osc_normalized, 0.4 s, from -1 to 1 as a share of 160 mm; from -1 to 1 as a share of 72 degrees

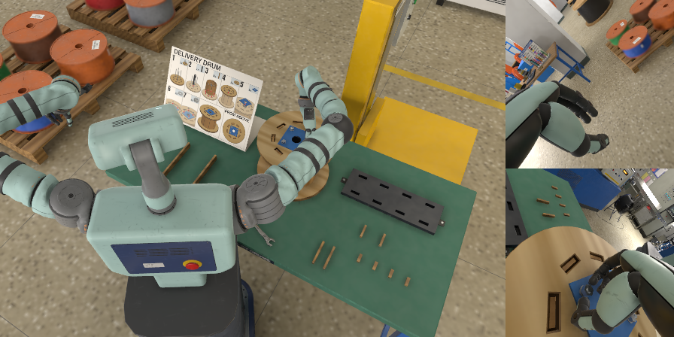R 434 -420 195, 1 1 -100, -100 4 -1, 12, tips 14 22 90, 14 57 91, 6 37 62. L 399 376 348, 0 0 -100, -41 -91 0, 27, tips 13 -20 104, 18 -59 105, 3 -59 105. Base. Camera -466 -208 1289, 57 -1 -82, -3 -100 -1

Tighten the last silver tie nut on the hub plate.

[-0.010, -0.010, 0.002, -0.005, 0.003, 0.702, 0.72, 0.000, 0.000, 0.000, 0.000, 0.000, 0.000, 0.000, 0.000, 0.000, -0.002, 0.002, 0.000, 0.000, 0.000, 0.000, 0.34, 0.000, 0.000, 0.000, 0.000, 0.000, 0.000, 0.000, 0.000, 0.000, 0.000, 0.000, 0.000]
